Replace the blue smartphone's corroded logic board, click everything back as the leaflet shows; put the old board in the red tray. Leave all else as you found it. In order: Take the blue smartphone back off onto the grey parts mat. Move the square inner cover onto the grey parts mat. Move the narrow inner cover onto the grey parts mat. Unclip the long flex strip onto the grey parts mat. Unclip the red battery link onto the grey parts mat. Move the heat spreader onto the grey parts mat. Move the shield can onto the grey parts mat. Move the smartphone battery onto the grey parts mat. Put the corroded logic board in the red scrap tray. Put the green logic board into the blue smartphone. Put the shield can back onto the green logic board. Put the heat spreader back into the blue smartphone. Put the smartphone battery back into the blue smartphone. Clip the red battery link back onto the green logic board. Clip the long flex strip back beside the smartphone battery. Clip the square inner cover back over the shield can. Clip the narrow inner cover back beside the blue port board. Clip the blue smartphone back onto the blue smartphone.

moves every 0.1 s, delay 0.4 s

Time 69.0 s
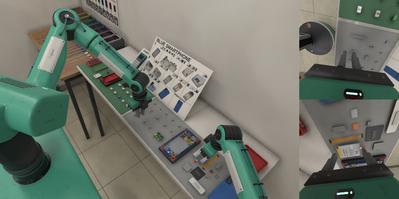C546 R563703365484597521422501438082e574653259 L490695413500600500579500562018e417591442

R476501524493500494500
R477503522493500494500
R482504516495500495500
R488504510497500497500
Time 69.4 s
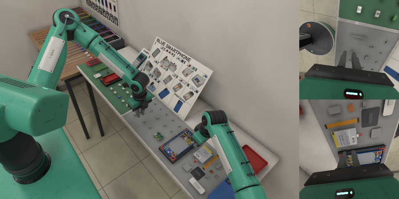C546 R554699374491599511422500437017e573649273 L490696413500600500578500562018e417591442

R495502504
hold
R500499499500500500500
hold
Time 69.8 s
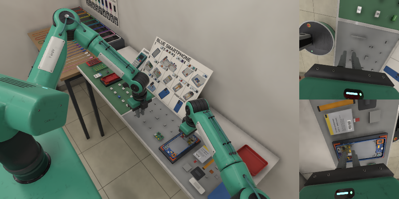C546 R546701382499600502422500438017e569647289 L490696413500600500579500562018e417591442

hold
hold
hold
hold
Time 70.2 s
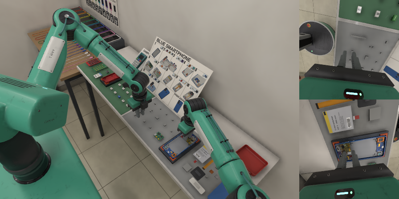C546 R545702383499600501422500438017e568647291 L490695413500600500579500562018e417591442

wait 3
R500503499
R500508498
R500508498
R500506499
hold
R499501499
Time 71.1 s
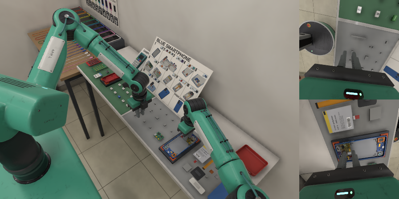C546 R545703383499600501422500438017e568647291 L490695413500600500578500562018e417591442

R499500499500500500493
hold
hold
hold
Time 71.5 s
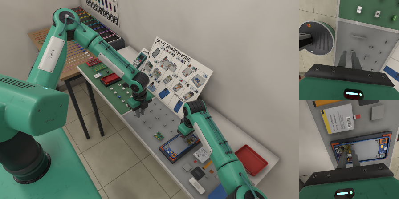C546 R545705383499600501422500438017e567649291 L490695413500600500578500562018e417591442

R500500498500500500497
R500498498
R500496499
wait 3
R499494499e500496501
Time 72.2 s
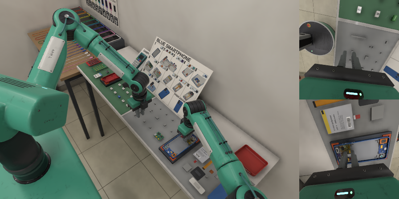C546 R545705383499600501422500438012e567649291 L490696413500600500578500562018e417591442

R500490498e501492500
R506490496
R513493493
R527494488
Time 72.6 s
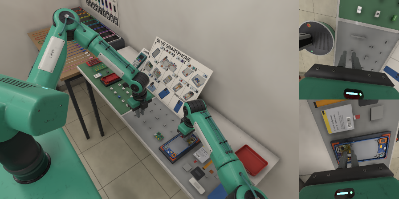C546 R545704383499600501422500438012e567649291 L490695413500600500579500562018e417591442

R539494483
R545496481
R544498481
R544499481e505497484
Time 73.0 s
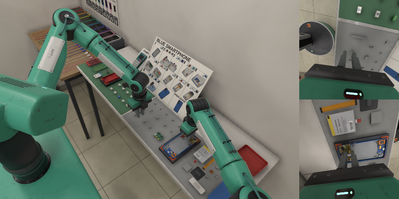C546 R549701381500600501422500438012e568646290 L490695413500600500579500562018e417591442

R545499481e505494484
R545498481e504495487
R544499481
R544498481
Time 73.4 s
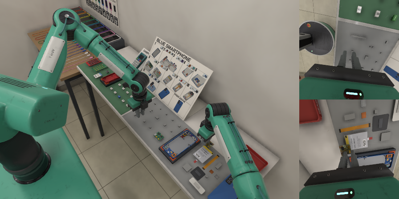C546 R567700374499600501422500438012e571645281 L490695413500600500578500562018e417591442

R544501481
R544502481
R542504482
R532504486
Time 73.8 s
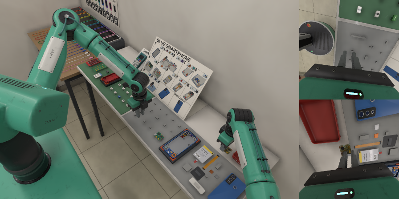C546 R586699367499600501422500438012e573643274 L490695413500600500578500562018e417591442

R520504491
R508502496
hold
R499499500
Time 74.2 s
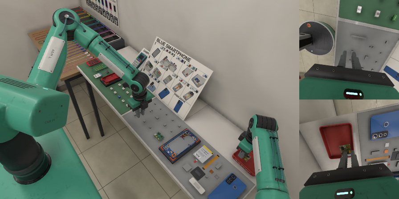C546 R605701360499600501422500438012e574644271 L490695413500600500578500562018e417591442

hold
hold
hold
R499499499
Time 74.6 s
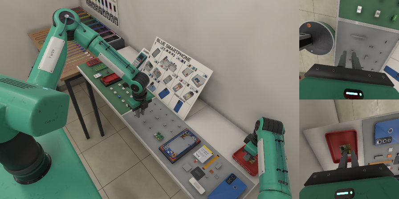C546 R608702359499600501422500438012e574645271 L490695413500600500579500562018e417591442

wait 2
R501506499
R502512499e499503507
R502515499
R500512499
R499509499
R499504500
R499502500
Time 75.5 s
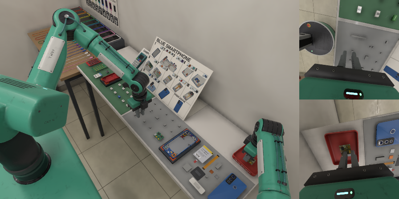C546 R609705359499600501422500438012e574645271 L490695413500600500579500562018e417591442

R499501499500500500505
hold
hold
hold
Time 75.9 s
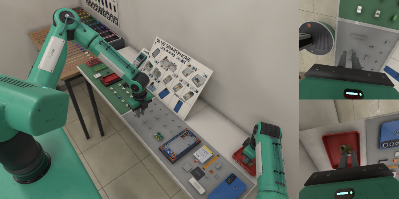C546 R609709359499600501422500438012e573647271 L490695413500600500579500562018e417591442

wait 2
R500496499 L495499504500500500540
R499491499 L490498509500500500540
R493487501 L481495518500500499540
R485485504 L474493526500500499540
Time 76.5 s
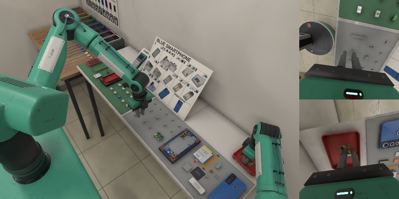C546 R609709359499600501422500437017e573647272 L490695413500600500578500562018e417591442

R471482508 L469493531500500500540
R460481512 L469494532500500500529
R455485514e500494507 L470494531
R455490514 L470494531
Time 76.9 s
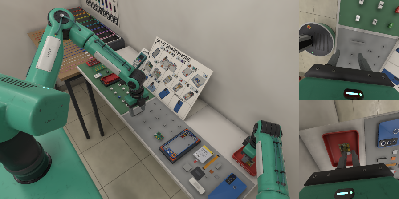C546 R608706359499600501422500438017e573646271 L485694419500600500578500562070e411591443

R455494514 L470494531
R454496514 L471494529
R454498513 L478495522
R455499513 L487497514
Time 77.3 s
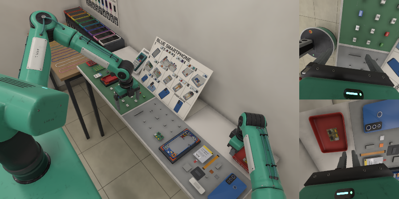C546 R592700364500600501422501438017e574644271 L473692432501600500579500562110e392595445

R456500513e496500518 L494498505
R456500513
R455499513
R455499514 L500499499
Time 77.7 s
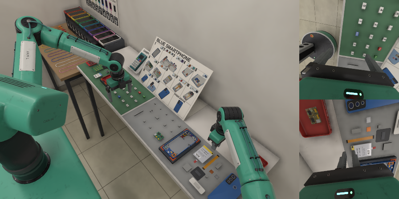C546 R573698370500600501422500438017e573644275 L462690443501600500578500562110e376600444

R455499514
R455499513
R455500513e490501526
R455501513e489499527
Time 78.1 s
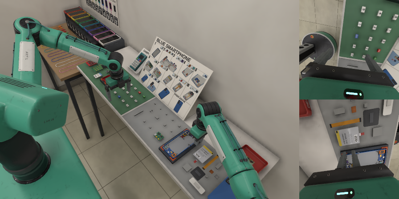C546 R554698376500600501422500438017e571645282 L461690444500600500578500562110e374601444

R455502513e487503528
R455504513e486507527
R458506512e483518527
R462507510e475550525
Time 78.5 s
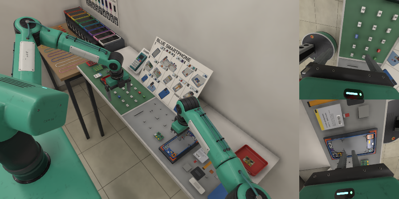C546 R535699382500600501422500438017e568646292 L461690444500600500578500562110e374601444

R469507508e471564519
R478508505500501500500e474551514
R487505503e483527509
hold
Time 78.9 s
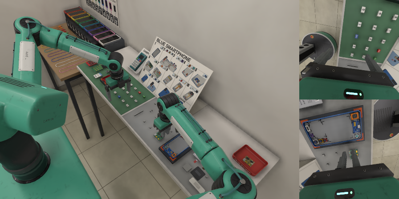C546 R517701387500600501422500437017e562649303 L461690444500600500578500562110e375601444

R499500499
hold
hold
hold
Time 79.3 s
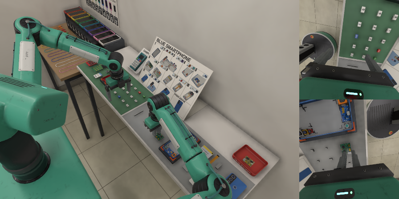C546 R509703390499600501421500438017e552669309 L461690444500600500578500562110e375601444

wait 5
R499505499
R499510499
R500510498
R500506499
R500502499
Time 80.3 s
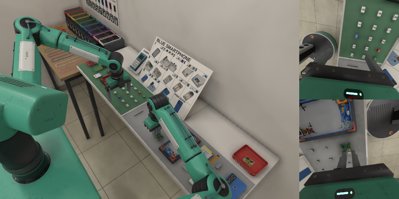C546 R509704390500600501422500438017e552669309 L461690444500600500578500562110e375601444

hold
R500500499500500500493
hold
hold
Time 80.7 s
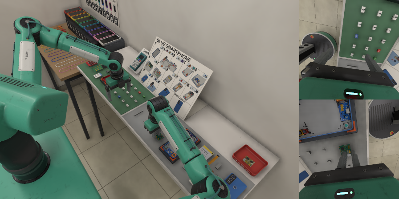C546 R509707390500600501422500438017e551671308 L461690444500600500578500562110e375601444

hold
R499500499500500501497
hold
hold
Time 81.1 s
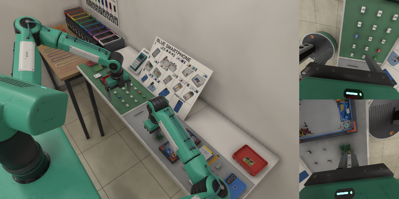C546 R509707390500600501422500438012e551671308 L461690444500600500578500562110e375601444

R499496499
R500491499
R505486498501500500500
R511484496
R522484493
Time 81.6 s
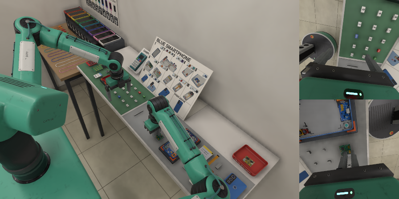C546 R509707390499600500422500438012e551671308 L461690444500600500578500562110e375601444

R531486492
R537492491
R538497491
R537499491e513492482
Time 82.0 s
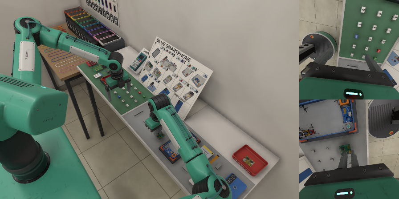C546 R511703390499600501422500438012e553669308 L461690444500600500578500562110e375601444

R536499492e511493484
R537501491e509496485
R536503491e508497486
R527504493
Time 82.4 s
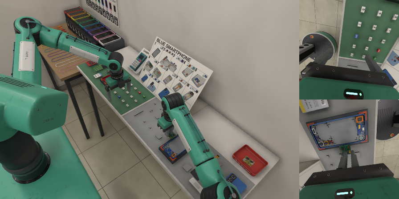C546 R525700387499600501422500438012e558667301 L461690444500600500578500562110e375601444

R516504496
R507502497
hold
hold
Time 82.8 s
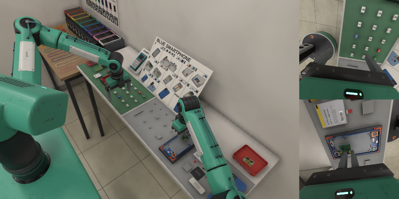C546 R541700384499600501422500438012e562664294 L461690444500600500578500562110e374601444

R500499499
hold
hold
hold
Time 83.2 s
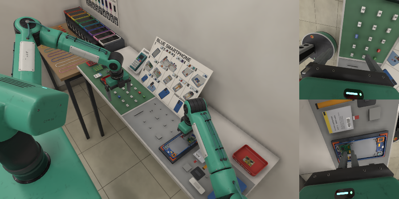C546 R545702383499600501422500438012e563664292 L461690444500600500578500562110e374601444

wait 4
R500503499
R500507499
R500507498
R500504498
R500502499500500499500
R500502499
R499501499
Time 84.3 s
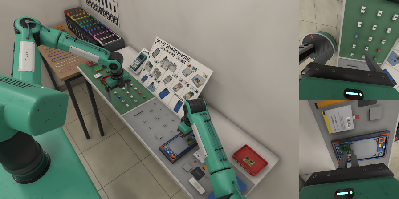C546 R545703383499600501422500438012e563665292 L461690444500600500578500562110e374601444

R498501499
R498500499
R498500499
R499500498
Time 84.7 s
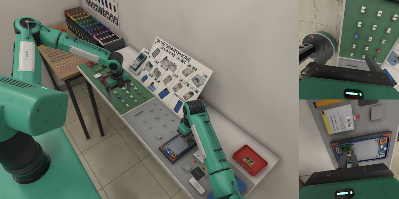C546 R545704383500600501422501438012e563665292 L461690444500600500578500562110e374601444

R500500498500500501505
hold
hold
hold
hold
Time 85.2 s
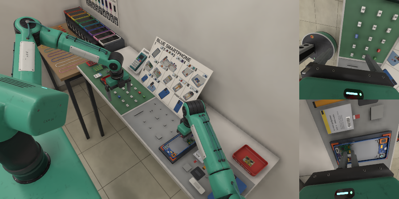C546 R545705383500600501422501438012e563666292 L461690444500600500578500562110e374601444

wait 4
R500496499
R501492498
R503490495
R505491489
R511491479
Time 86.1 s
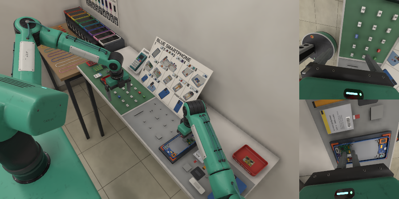C546 R545705383500600501422500438017e563666292 L461690444500600500578500562110e374601444

R517491471
R520493467
R520496467e510497469
R519499468e509496469
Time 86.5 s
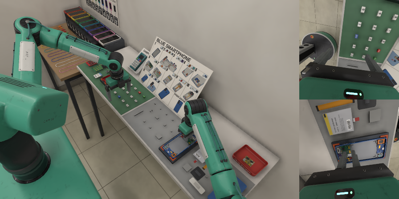C546 R546702381499600501421500438017e564665290 L461690444500600500578500562110e374601444

R519499468 L499499499
R519499468
R520499467
R520500467500499500500
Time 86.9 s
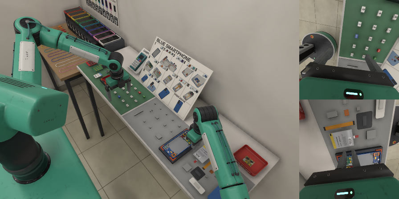C546 R554699369500600501421500438017e568664278 L461690444500600500578500562110e374601444

R520502467
R519507468
R518512469
R514515476
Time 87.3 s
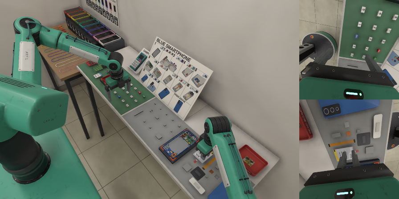C546 R562699356500600501422500438017e571663264 L461690444500600500578500562110e374601444

R509514484
R504508493
hold
hold
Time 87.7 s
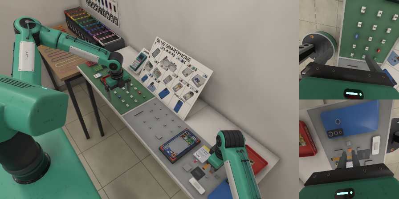C546 R571702343499600501422500437017e571664251 L461690444500600500578500562110e374601444

hold
hold
hold
hold
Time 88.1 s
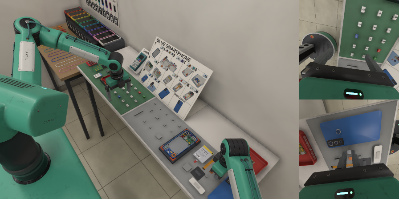C546 R573706340499600501422500437017e571665247 L461690444500600500578500562110e374601444

R499505499500501500500e500499500
R500510499500502500500
R500509498
R499506499
R499503499
hold
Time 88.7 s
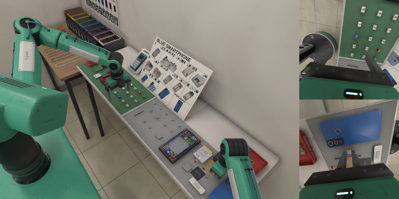C546 R573707340499600501422500438017e571665246 L461690444500600500578500562110e374601444

R500500499
R500500499501500500497
hold
R500500499500500500497
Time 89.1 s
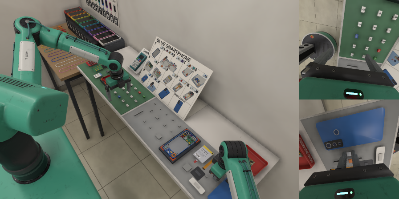C546 R573710340499600501421500439017e570666246 L461690444500600500578500562110e374601444

hold
hold
R500500499500500500496
R500500499500500500509
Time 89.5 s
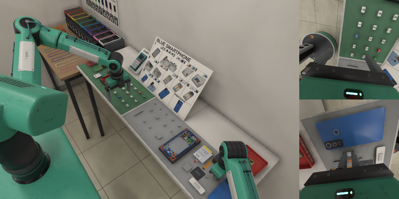C546 R573710340499600501421500439014e570666246 L461690444500600500578500562110e374601444

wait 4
R500496499
R499491499
R497486503
R495483508
R491481516
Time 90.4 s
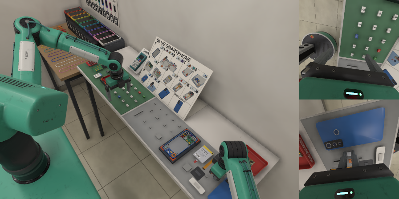C546 R573710340499600501421500439014e570666246 L461690444500600500578500562110e374601444

R487481524
R484486528
R484492528
R484496528
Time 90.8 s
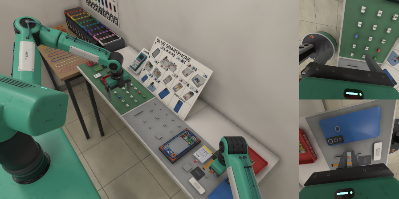C546 R572704342499600501421500439014e571664248 L461690444500600500578500562110e374601444

R485498528501499500500e498498530
R485499528
R485499527
R484499527
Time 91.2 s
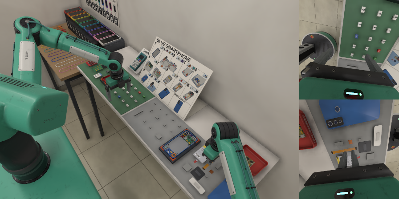C546 R566699354499600501421500439014e571663260 L461690444500600500578500562110e374601444

R484499527
R485500527
R485502527
R485504528
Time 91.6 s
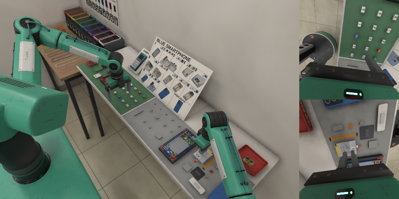C546 R559699366499600501421500438014e570663272 L461690444500600500578500562110e374601444

R485505526
R489505520
R493504512
R497502504500499500500e498497507
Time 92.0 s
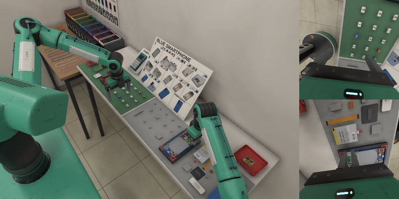C546 R553700377499600501421500438014e566664284 L461690444500600500578500562110e374601444

R499500500
hold
hold
hold
